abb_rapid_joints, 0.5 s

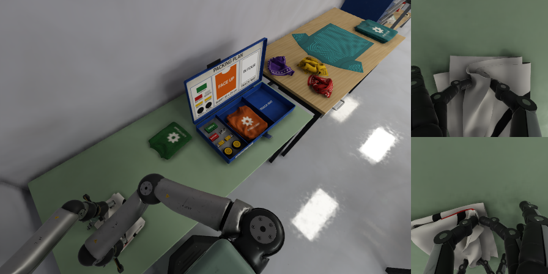R joints 83 -21 -112 76 -68 -13 97, 417 195 31, 18 6 -98, -1 100 6, 0, tips 0 -11 144, 23 78 145, 0 6 144, -23 78 145. L joints 89 27 -119 85 -52 -9 -122, 608 164 22, 21 -3 -98, -1 -100 3, 30, tips 0 27 144, 23 -100 132, 0 -21 144, -23 -100 131. Torso joints 775. Base. Camera 153 -86 1053, 38 -36 -85, -66 -75 3
T_ROB_R: MoveAbsJ [82.6,-20.6,-111.9,76.0,-67.8,-13.1,97.0], vmax, fine, tool0;
T_ROB_R: g_MoveTo 0.0;
T_ROB_R: Set_thumb [0.0,-11.2,144.3];
T_ROB_R: Set_index [23.0,77.6,145.4];
T_ROB_R: Set_middle [0.0,6.5,144.3];
T_ROB_R: Set_ring [-23.0,78.2,145.4];
T_ROB_L: MoveAbsJ [88.9,27.0,-119.4,85.3,-52.2,-8.6,-121.7], vmax, fine, tool0;
T_ROB_L: g_MoveTo 30.5;
T_ROB_L: Set_thumb [0.0,27.3,143.8];
T_ROB_L: Set_index [23.0,-100.0,131.6];
T_ROB_L: Set_middle [0.0,-20.9,144.1];
T_ROB_L: Set_ring [-23.0,-99.6,131.4];
Set_torso [774.9];
Set_base [0.0,0.0,0.0];

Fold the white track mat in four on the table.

T_ROB_R: Set_thumb [0.0,-4.4,141.2];
T_ROB_R: Set_index [23.0,77.5,145.4];
T_ROB_R: Set_middle [0.0,-0.9,140.8];
T_ROB_R: Set_ring [-23.0,78.1,145.5];
T_ROB_L: MoveAbsJ [88.8,26.4,-119.2,85.2,-52.4,-8.7,-121.3], vmax, fine, tool0;
T_ROB_L: g_MoveTo 4.6;
T_ROB_L: Set_thumb [0.0,14.2,142.7];
T_ROB_L: Set_index [23.0,-91.2,138.2];
T_ROB_L: Set_middle [0.0,-9.3,142.8];
T_ROB_L: Set_ring [-23.0,-91.2,137.5];
Set_base [0.1,0.1,0.0];
